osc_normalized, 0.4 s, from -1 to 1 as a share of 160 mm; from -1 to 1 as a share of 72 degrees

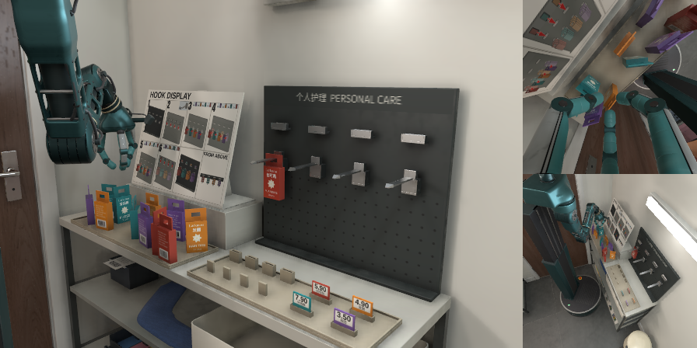R 153 420 195, 3 1 -100, -67 -74 -3, 24, tips 0 -20 152, 17 10 153, -18 10 152. Base. Camera 265 -838 427, 22 95 -21, 97 -23 0

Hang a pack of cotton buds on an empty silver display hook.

[-0.479, 0.358, -0.215, -0.018, 0.017, 0.229, 0.68, 0.000, 0.000, 0.000, 0.000, 0.000, 0.000, 0.000, 0.000, 0.000, 0.000, 0.000, 0.000]
